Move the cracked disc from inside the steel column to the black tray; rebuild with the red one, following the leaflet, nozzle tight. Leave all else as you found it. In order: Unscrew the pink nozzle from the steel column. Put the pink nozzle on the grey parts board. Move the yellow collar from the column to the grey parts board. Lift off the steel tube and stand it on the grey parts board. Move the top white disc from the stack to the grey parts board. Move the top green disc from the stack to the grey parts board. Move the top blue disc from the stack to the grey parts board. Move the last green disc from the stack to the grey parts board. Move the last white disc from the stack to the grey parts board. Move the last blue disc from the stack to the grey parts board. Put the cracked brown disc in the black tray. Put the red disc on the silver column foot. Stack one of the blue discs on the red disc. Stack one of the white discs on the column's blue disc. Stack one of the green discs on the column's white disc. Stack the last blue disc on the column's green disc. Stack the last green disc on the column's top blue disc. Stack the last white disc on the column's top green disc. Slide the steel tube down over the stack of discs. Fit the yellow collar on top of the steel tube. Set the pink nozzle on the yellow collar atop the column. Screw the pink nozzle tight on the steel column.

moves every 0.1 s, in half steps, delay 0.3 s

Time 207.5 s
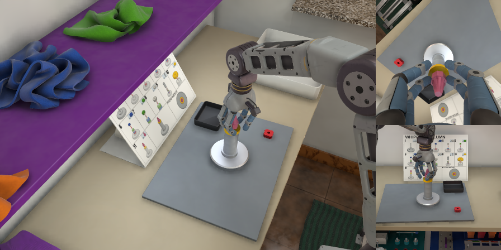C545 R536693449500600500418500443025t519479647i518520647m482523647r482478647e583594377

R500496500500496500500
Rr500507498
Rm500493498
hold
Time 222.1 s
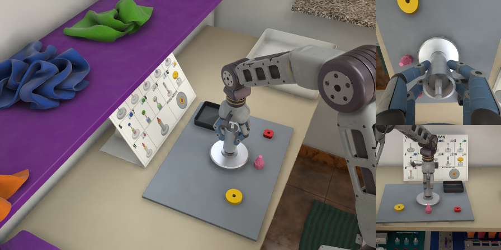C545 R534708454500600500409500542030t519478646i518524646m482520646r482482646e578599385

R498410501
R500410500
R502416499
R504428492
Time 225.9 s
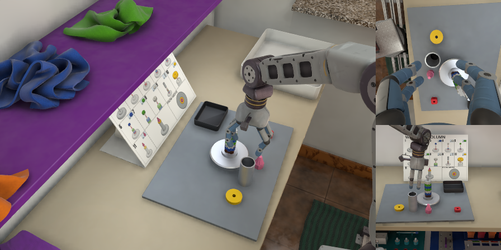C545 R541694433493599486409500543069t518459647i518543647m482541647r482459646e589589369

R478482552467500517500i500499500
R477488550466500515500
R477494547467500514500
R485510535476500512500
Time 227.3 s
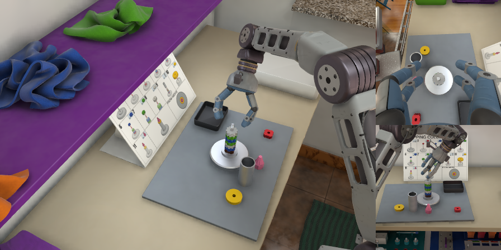C545 R532688451474580445409500542068t518458647i518542647m482541647r482458646e583610402

R500520500t500511500i500489500m500488500r500512500
R500508500t500506500i500489500m500495500r500506500
Rt500506500i500494500m500495500r500505500
Rt500503499i500497499m500496499r500504499
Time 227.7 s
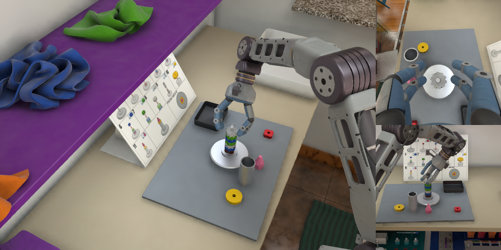C545 R532699450474580445409500542049t518468647i518533647m482532647r482468647e581613405

Rt500510497i500487496m500485496r500515496
R500496500t500516494i500477491m500475491r500525491
R500480500t500514494m500475490r500525490
R500462500t500492503i500510504m500499501r500502501
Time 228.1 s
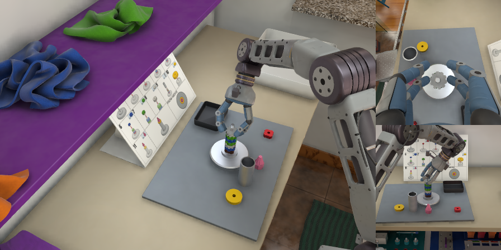C545 R532700450474580445409500542031t518477647i518524647m482525647r482474647e581613405

R498442501i500517507r500502501
R498428501m500498500
R499422498r500505499
R495428491
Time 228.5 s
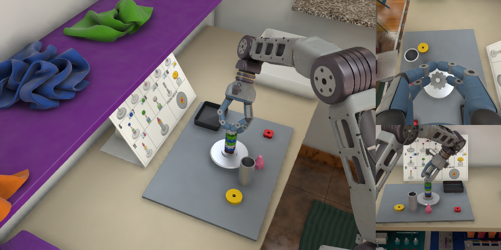C545 R532696450474580445409500542002t518489642i518507641m482524646r482476646e582612404

R483462467m500496499r500506499
R471504443m500495499r500506499
R468540433
R470562432m500494498r500506498
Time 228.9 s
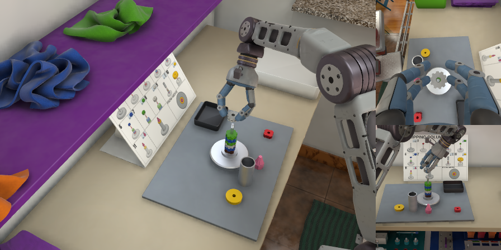C545 R532680450474580446409500542028t518477647i518522647m482525647r482475647e583608399

R471572433r500507498
R469572434m500493498
R469572434
R469574434m500492498r500507498
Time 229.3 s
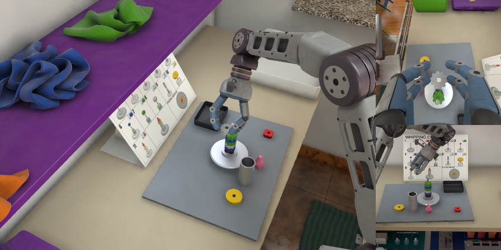C545 R525686437475580445409500542029t518477647i518522647m482525647r482476647e581603393

R469572434
R469572434m500491498r500508498
R469572434
R472572438m500490498
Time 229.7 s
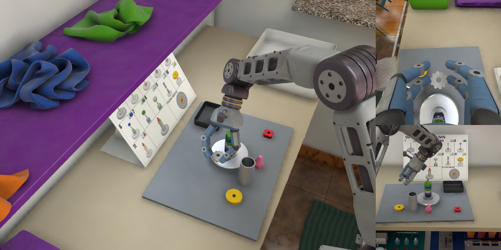C545 R519702423474580445409500542029t518477647i518522647m482525647r482476647e577603389

R477568447
R483564460499502498500m500489497r500509497
R491550479
R496534493500500500500
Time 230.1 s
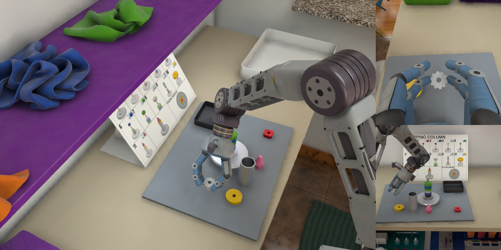C545 R512718409474580445409500542029t518477647i518522647m482525647r482476647e570605388

R502516499m500489497
Rm500488497r500510498
hold
Rm500488496r500511497
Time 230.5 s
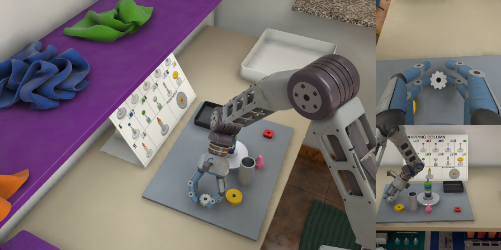C545 R510728404475579445409500542029t518477647i518522647m482524647r482476647e565609390

Rt500498500i500502500m500490497r500510497
R500498500t500495500i500506500m500494497r500506497
Rt500492500i500509500m500498498r500502498
Rt500490500i500511500m500503498r500497498
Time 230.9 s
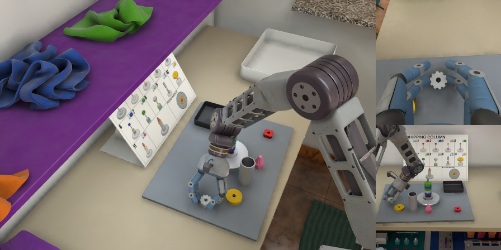C545 R510729404475580445409500542029t518477647i518522647m482524647r482475647e565609390

Rt500489500i500511500m500509499r500491499
R500498500t500489500i500511500m500515500r500486500
R498494501t500489500i500512500m500518501r500483501
R500480503t500489500i500512500m500516501r500484501
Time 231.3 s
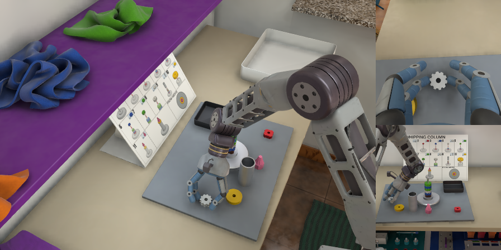C545 R510729404475580445409500542049t518467647i518532647m482526645r482473645e565609390

R505464509
R514448527
R520440546
R525438559
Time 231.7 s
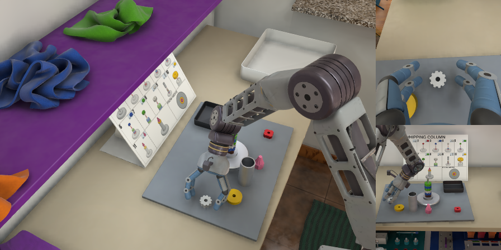C545 R510726404475580445409500542076t518453647i518546647m482545646r482455646e566608389

R529440564
R533440569
R533440571
R532440574
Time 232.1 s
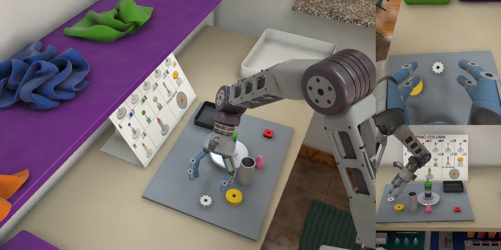C545 R514713414475580445409500542081t518451647i518549647m482548646r482452646e572604388

R535440575
R535440575
R534442573
R533446571
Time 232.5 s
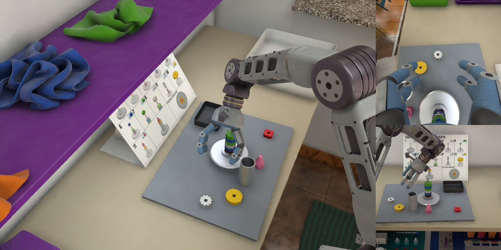C545 R522700429475580445409500542081t518451647i518549647m482548646r482452646e577604392

R532452567
R523480551
R513504531
R506510513
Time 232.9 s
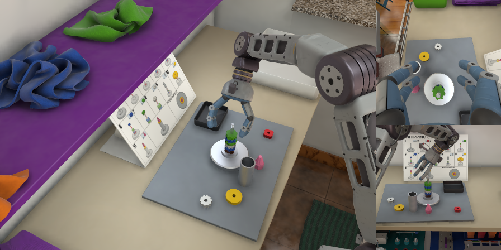C545 R529688445475580445409500542081t518451647i518549647m482548646r482452646e581607397

hold
R500500500
hold
hold
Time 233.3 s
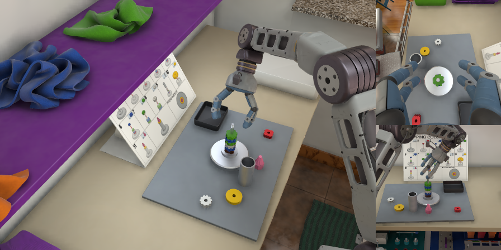C545 R532688450475580445409500542081t518451647i518549647m482548646r482452646e582610402

hold
R500520500t500504500i500497500m500496501r500504501
R500542500t500508500i500494500m500492501r500508501
R500558500t500510500i500490500m500489500r500511500
R502560499t500510500i500489500m500489500r500511500
R502552499t500509500i500489500m500489500r500511500
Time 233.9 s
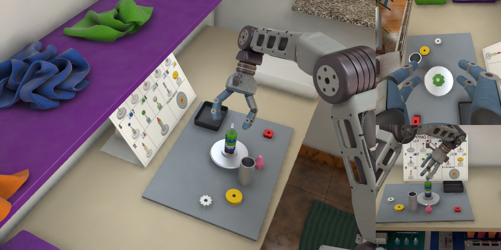C545 R532690450475580445409500542078t518453647i518547647m482546647r482453647e582610402

R500534500t500510500i500489500m500489500r500511500
R500516500t500510500i500488500m500488500r500512500
Rt500506500i500489500m500494500r500506500
R500500500t500506500i500495500m500495500r500506500
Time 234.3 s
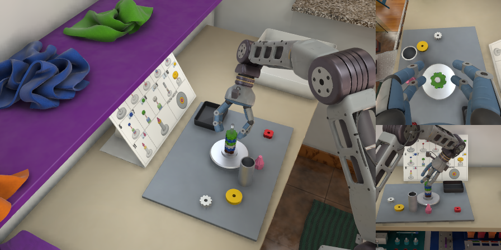C545 R532702450475580445409500542053t518466647i518535647m482533647r482466647e581614405

Rt500503499i500497499m500495499r500505499
Rt500510497i500487496m500484495r500516495
R500498500t500516494i500477491m500475490r500525490
R500488500m500475490r500525490
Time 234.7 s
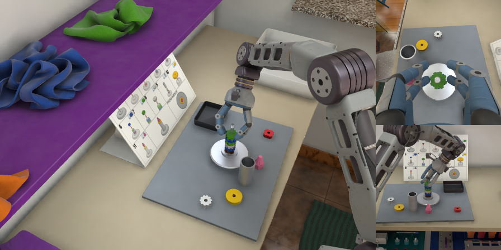C545 R532703450475580445409500542033t518475647i518524647m482525647r482474647e581614406

R500474500t500493502i500510503m500499500r500502500
R498456501t500488505i500517507
R498442501m500498500
R500436500r500504500
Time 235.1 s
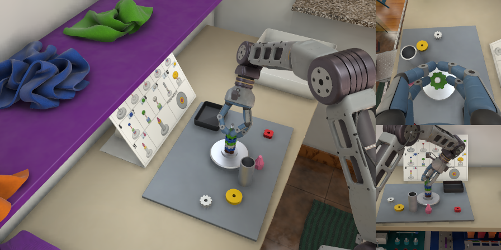C545 R532701450475580445409500542000t518490642i518504639m482524646r482476646e581614406

R498436501
R487438503498508501500m500496499r500506499
R472446507498516501500m500495499
R458480511500526500500r500506499
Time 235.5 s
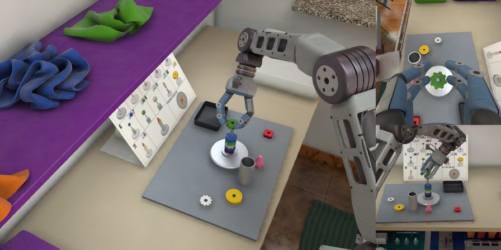C545 R532689450475580445409500542028t518478647i518522647m482525647r482475647e582611403

R447520515500532500500m500494499
R442548514500536500500r500507498
R440562515500538500500m500493499
R440570515500538500500r500507498
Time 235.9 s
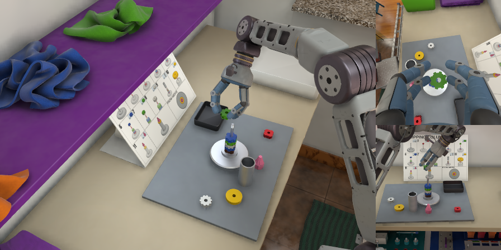C545 R525682452467580449416500554028t518478647i518522647m482525647r482475647e582609400

R440576515501538502500m500492498r500507498
R445582514501536502500m500491498
R449584513502534499500r500508498
R455588511502528499500
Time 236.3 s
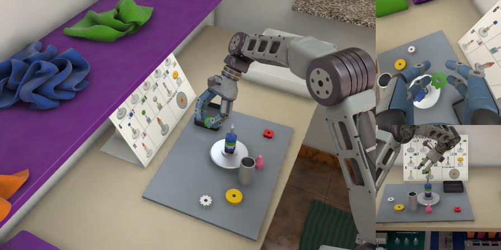C545 R512695456455579459433501575028t518478647i518522647m482525648r482476647e579611402

R464588509503524500500m500490497
R477586506501516502500r500508497
R486578501500510500500m500489497r500509497
R493560501m500489497
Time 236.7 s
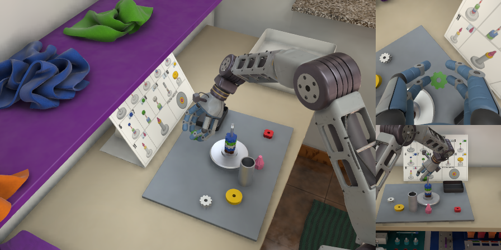C545 R501713459447580470452501588028t518478647i518522647m482525647r482476647e573616405

R498540501
R501518502
Rm500488496r500510497
Rr500511497
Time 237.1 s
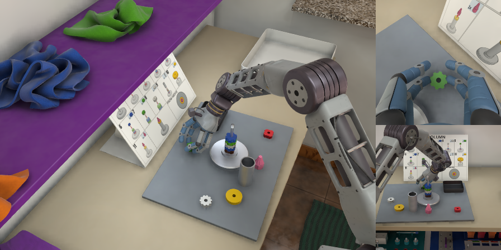C545 R498728460445580474457501590028t518478647i518522647m482524647r482476647e569623409

hold
Rt500498500i500502500m500490497r500510498
Rt500494500i500506500m500494497r500506498
R500498500t500491500i500509500m500499498r500502498
Rt500490500i500511500m500504498r500497498
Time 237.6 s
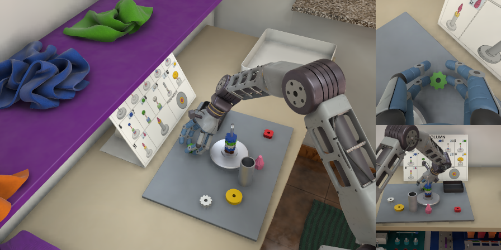C545 R498729460445580474458500591028t518478647i518522647m482524647r482475647e569624409

Rt500490500i500511500m500509499r500491499
Rt500489500i500512500m500514500r500485500
R500496500t500489500i500512500m500517501r500483501
R500480500t500489500i500511500m500516502r500484501
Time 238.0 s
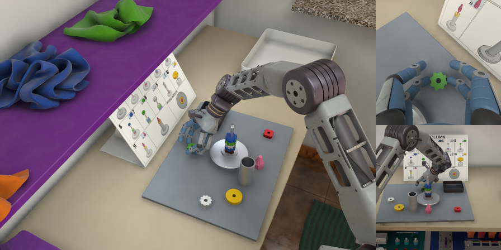C545 R498729460445580474457500591049t518467647i518532647m482527645r482474645e569624409

R500460500
R502438499
R504426499501498502500m500502500
R512418498500494500500
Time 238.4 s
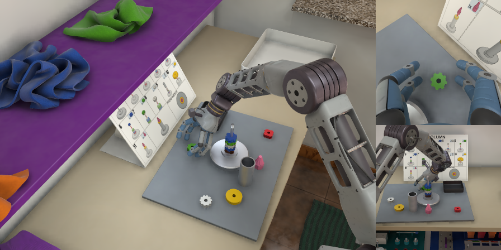C545 R498726460445580474458500591076t518454647i518546647m482545647r482455646e570623409

R516418497500490500500
R525416495500484500500
R532420492500478500500
R544428490500472500500
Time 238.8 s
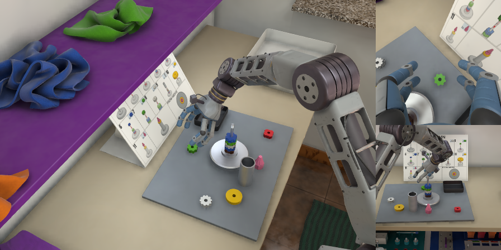C545 R500710459446580473455500589080t518451647i518548647m482548647r482452646e573616404

R554440487498466501500
R558454486498464501500
R557466484499464498500
R557474484499464498500
